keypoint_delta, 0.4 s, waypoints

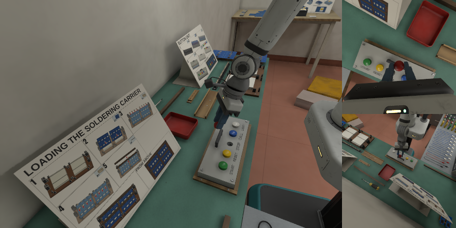R 146 448 516, -27 96 -1, -5 0 100, 28. Base. Camera 1370, -4 61 79, 100 6 0

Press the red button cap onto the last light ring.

R536517472499500511504500492
